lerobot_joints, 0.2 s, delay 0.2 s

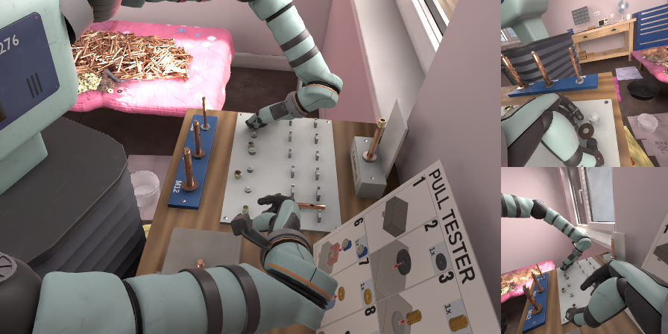R joints 95 23 -105 61 -18 68 121, 437 95 176, -78 27 -57, 33 95 0, 21, tips 13 16 104, 13 62 106, 5 37 62. L joints 60 73 -100 72 -91 104 27, 286 484 -1, -39 32 -86, 63 78 0, 21, tips 14 -16 91, 14 -63 91, 5 -36 62. Torso joints 262. Base. Camera 576 -256 668, -27 64 -72, 90 43 4
{"right_j1.pos": 94.6, "right_j2.pos": 23.4, "right_j3.pos": -104.9, "right_j4.pos": 61.0, "right_j5.pos": -17.9, "right_j6.pos": 68.2, "right_j7.pos": 121.5, "right_grip.pos": 26, "right_thumb_x.pos": 13.0, "right_thumb_y.pos": 15.6, "right_thumb_z.pos": 104.5, "right_index_x.pos": 12.8, "right_index_y.pos": 62.4, "right_index_z.pos": 105.6, "right_middle_x.pos": 5.2, "right_middle_y.pos": 36.6, "right_middle_z.pos": 62.3, "left_j1.pos": 60.5, "left_j2.pos": 73.1, "left_j3.pos": -100.1, "left_j4.pos": 72.0, "left_j5.pos": -91.5, "left_j6.pos": 103.8, "left_j7.pos": 27.3, "left_grip.pos": 26, "left_thumb_x.pos": 14.0, "left_thumb_y.pos": -15.8, "left_thumb_z.pos": 90.7, "left_index_x.pos": 13.7, "left_index_y.pos": -62.8, "left_index_z.pos": 91.2, "left_middle_x.pos": 5.2, "left_middle_y.pos": -36.3, "left_middle_z.pos": 62.3, "t1.pos": 261.7, "forward.pos": 0.0, "left.pos": 0.0, "turn_left.pos": 0.0}

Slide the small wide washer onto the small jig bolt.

{"right_j1.pos": 94.6, "right_j2.pos": 23.2, "right_j3.pos": -105.0, "right_j4.pos": 60.8, "right_j5.pos": -18.0, "right_j6.pos": 68.4, "right_j7.pos": 121.5, "right_grip.pos": 26, "right_thumb_x.pos": 13.1, "right_thumb_y.pos": 16.5, "right_thumb_z.pos": 104.3, "right_index_x.pos": 13.2, "right_index_y.pos": 62.0, "right_index_z.pos": 105.2, "right_middle_x.pos": 5.2, "right_middle_y.pos": 36.6, "right_middle_z.pos": 62.6, "left_j1.pos": 60.3, "left_j2.pos": 72.9, "left_j3.pos": -100.1, "left_j4.pos": 71.7, "left_j5.pos": -91.4, "left_j6.pos": 103.6, "left_j7.pos": 27.1, "left_grip.pos": 19, "left_thumb_x.pos": 14.2, "left_thumb_y.pos": -20.7, "left_thumb_z.pos": 90.7, "left_index_x.pos": 13.8, "left_index_y.pos": -57.6, "left_index_z.pos": 92.1, "left_middle_x.pos": 5.2, "left_middle_y.pos": -36.9, "left_middle_z.pos": 61.8, "t1.pos": 261.5, "forward.pos": -0.1, "left.pos": -0.1, "turn_left.pos": 0.0}
